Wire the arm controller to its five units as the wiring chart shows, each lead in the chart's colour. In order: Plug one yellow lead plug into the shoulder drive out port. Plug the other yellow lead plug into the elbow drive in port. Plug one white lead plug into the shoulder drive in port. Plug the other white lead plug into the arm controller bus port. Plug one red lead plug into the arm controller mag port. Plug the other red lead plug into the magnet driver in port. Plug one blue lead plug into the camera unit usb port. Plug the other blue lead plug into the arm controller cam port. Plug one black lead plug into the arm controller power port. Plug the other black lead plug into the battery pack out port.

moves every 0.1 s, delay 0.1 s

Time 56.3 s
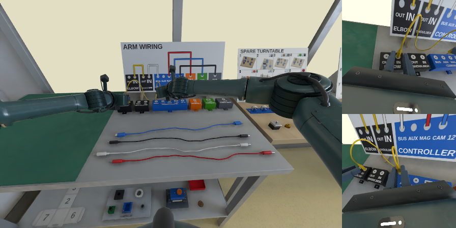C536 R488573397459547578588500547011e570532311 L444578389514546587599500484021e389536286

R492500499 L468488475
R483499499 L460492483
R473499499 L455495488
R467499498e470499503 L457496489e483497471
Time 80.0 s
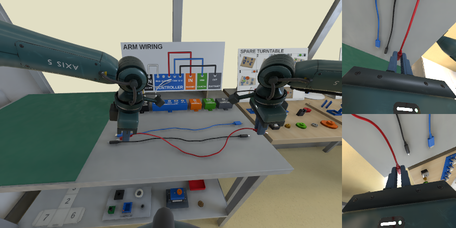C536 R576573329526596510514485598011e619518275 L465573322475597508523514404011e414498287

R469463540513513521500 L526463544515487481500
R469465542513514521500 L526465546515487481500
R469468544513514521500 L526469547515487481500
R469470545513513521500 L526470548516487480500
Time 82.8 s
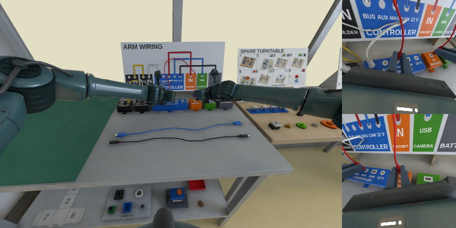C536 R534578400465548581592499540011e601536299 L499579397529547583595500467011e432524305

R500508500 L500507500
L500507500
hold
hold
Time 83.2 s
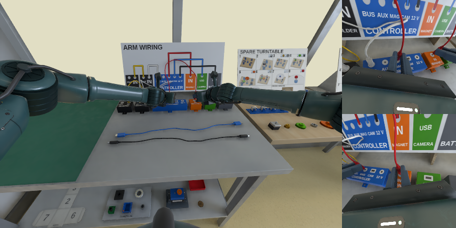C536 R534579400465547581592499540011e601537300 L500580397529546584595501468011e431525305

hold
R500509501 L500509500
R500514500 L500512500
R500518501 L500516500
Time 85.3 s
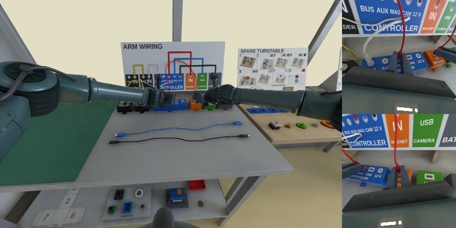C536 R534581399465548581592499540011e600537299 L500582397529547583595500467011e432526305

hold
L500500499
hold
R503498495 L498498494
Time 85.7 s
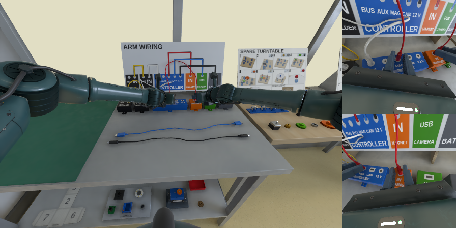C536 R534581399465548581592499540021e600536299 L499581397529547583595500467021e432525305

R507492486 L493491483
R511487479498498496500 L488485474497503504500
R513488477494493490500 L485485470491508512500e482466485
R515488478491489484500 L482487471487512517500e486463483
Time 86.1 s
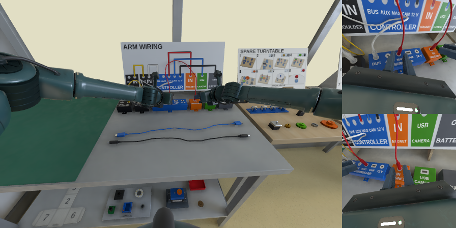C536 R537577393465551579591496542021e605534296 L496577389529551581594503465021e426521303

R518489479489487480500 L479489471485513519500e485472484
R519490479487485478506 L477491472484514520506e484482487
R519492480487484478500 L477493472483515520500e485489489
R520493480487484478500 L476494473484515520500
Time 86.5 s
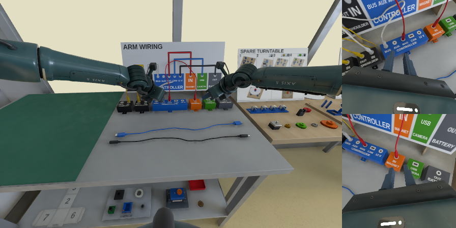C536 R545573385469572562578481560027e606521291 L487573378525573564582518446027e420510297

R522495481487485478500 L475495473484514520500
R523497482487485478500 L475498473484514520500
R524500482487485478500 L474500473484514520500
R524503483487485478500 L474503474484514519500
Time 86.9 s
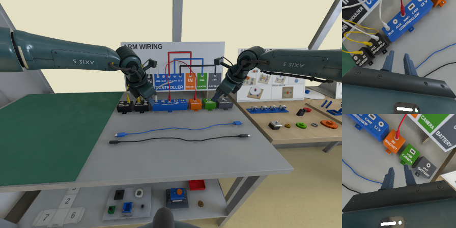C536 R554571377483589542555473579027e605516291 L477571367513590542563525427027e416506294

R523506483487485478500 L474505474484514519500
R523509483487485477500 L474508475484514520500
R523510483488485478500 L475510475485514520500
R523511484488485478500 L475512476485514520500
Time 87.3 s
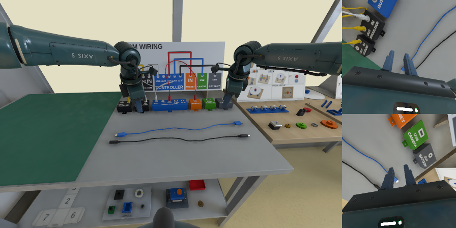C536 R564573369506597523528476593027e601514293 L466573356493597521540522411027e416505293

R522513484488486478500 L475513476485513520500
R521514484488486478500 L476514476485513520500
R522515484487485478500e492505508 L476515476485513520500
R519513486489487481500 L479513479486512517500
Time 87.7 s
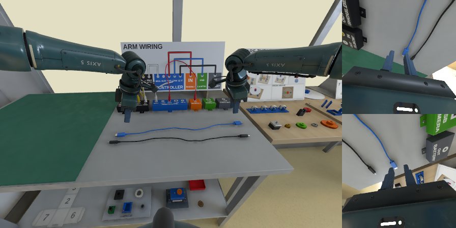C536 R575579362536593509498491600027e596513296 L454579345464593503514509401027e420506295

R513510490492491486500 L485510486490509512500
R508505494495495491500 L491505491494505507500
R503502498498498496500 L496502496498502504500
hold
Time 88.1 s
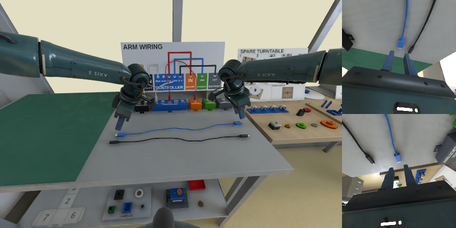C536 R578582359548587505489500599027e595514297 L450582341453588497505500400027e422506296

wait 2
R500500500
hold
R500501500
R500501500
hold
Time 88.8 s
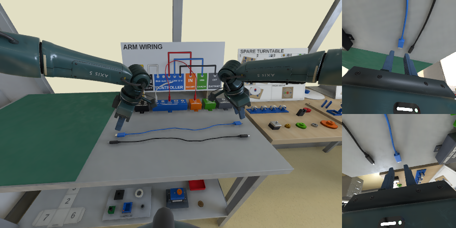C536 R578582359548587505489500599027e594514297 L450582341453588498505500400027e422506296

hold
R500508500 L500508500500497500500
R500515500500499500500e503512503 L501516500500495500500e505506505
R500521501e505518504 L502522500500494500500
R500521501 L502522499500494500500e502515508
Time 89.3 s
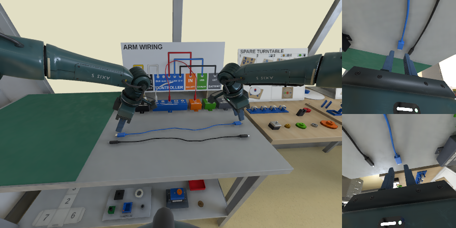C536 R578585359548587506488500599027e595516298 L450585341453588496508500400027e423508297

R500519500 L501519499500496500500e498517507
R500514500 L499514500500498500500e496514505
R500510500 L500509500
R500505500 L500506500
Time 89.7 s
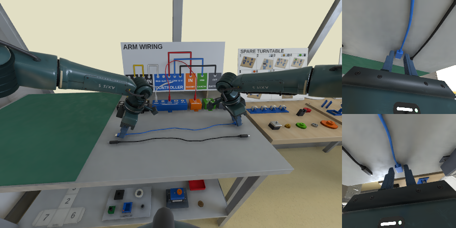C536 R578593359548587506488500599027e595521299 L450593341453588493514500401027e424514300

R500504500
hold
hold
R500504500500500501473 L500504500499500499473
hold
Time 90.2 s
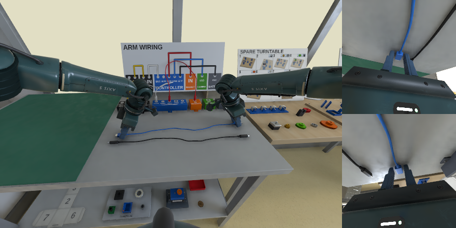C536 R578593359548587506488500599026e595522300 L450594341453588493514500401027e424515300

L500504500500500500500
R501504502500500500500
hold
hold
R500499502501500501500 L501497502501499499500
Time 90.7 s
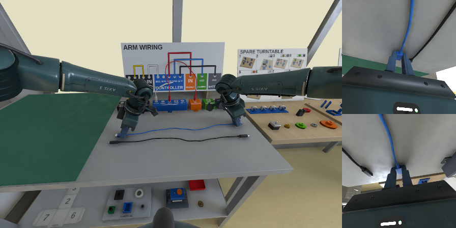C536 R578593359548587506488500599016e595522300 L450594341453588493515500401016e424515301

R498489502502501502500 L504485503503498497500
R496475503505506506500 L510471506507495494500
R493464505510512512500 L517462509512490490500
R491462508513515517500 L523460514515486487500
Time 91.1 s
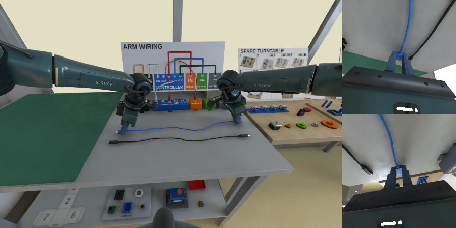C536 R577587360543590508494494600016e598518297 L453586342459591497520506402016e421510297

R489463510514516518500 L526461517516485486500
R488463512514517518500 L528464519517485486500
R487463514515517518500 L529466520517486487500
R487464516515517518500 L530468522517486487500
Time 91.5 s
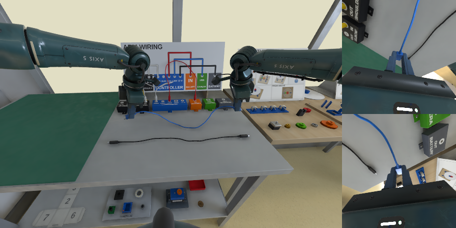C536 R573573364525595518517477596016e602516293 L463572348475596510540520411016e421505295

R487466517515516517500 L531469523517486486500e510487495
R486467518514516518500 L531470525518485486500
R486468520514517518500 L531471526518485486500
R486469522515517518500 L532473527517486486500
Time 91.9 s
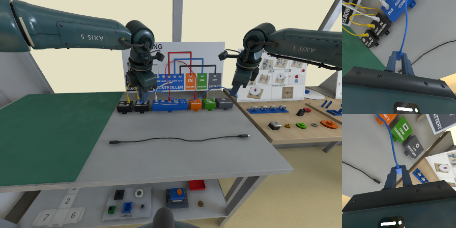C536 R567559371507594535546466582016e605514289 L476559358489595530562530428016e425500293

R485471524515517517500e499495498 L532475528517486486500
R484474526515517518500e497495500 L533476530517486486500
R484477529515516518500 L532478531518486486500
R484486531515516518500 L531483534518485486500
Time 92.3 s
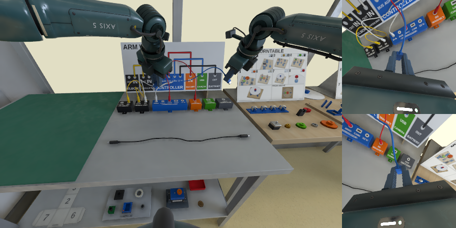C536 R561547381495584554573466560016e605512289 L489548370499586551582530451016e432498293

R485498533515517518500 L531488536518485486500
R489513531515518517500 L529499537517485487500
R493526525515517517500 L526512537517486487500
R496535518515517518500 L520526533518486487500
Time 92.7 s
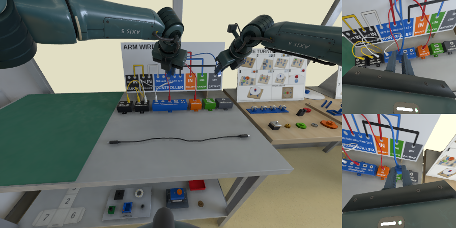C536 R556545394491569572592477533016e602515292 L502543384502571570595521476016e445500295

R498540512515517518500 L512537526518485486500e519526512
R499542507512514515500 L506547518516487488500e509535516
R499545505507508509500 L502555512512490491500e504542517
R499542504 L501552507508494494500e502540514
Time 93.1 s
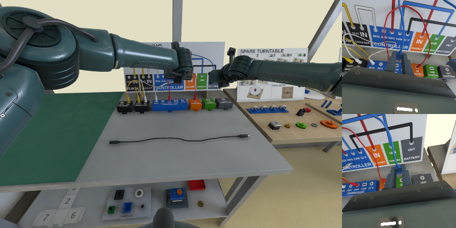C536 R554563399495549587600497507016e605527295 L508560396497551586600504501016e454515302

R500535502501501501500 L500543503
R500523500 L499529501
R501513500 L499517500
R500506500 L500508500
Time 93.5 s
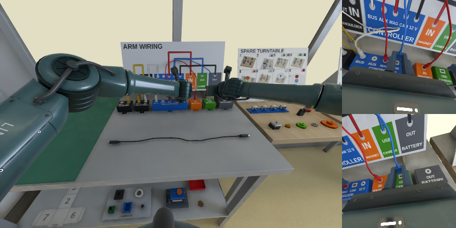C536 R554575400495548588600499506016e604532296 L508574397496547588600500504016e455523304

hold
hold
hold
R500503501 L499503501
R500505502 L499505502
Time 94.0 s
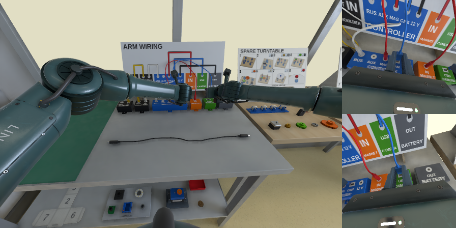C536 R554576400495548588600499506016e604533296 L508576397496547588600500504016e455524305

R500507502 L499507502
R500507500 L500507501
R500508499e499501501 L500508500
R500508500 L500508500
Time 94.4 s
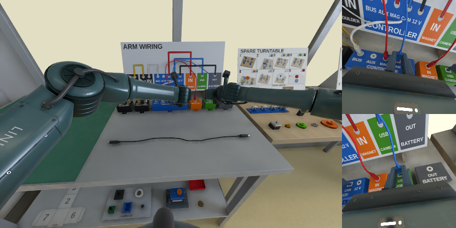C536 R554578401495547588600499506016e604535297 L508579398496547588600500505016e455526305

L500508500e499507502
hold
hold
R501506501
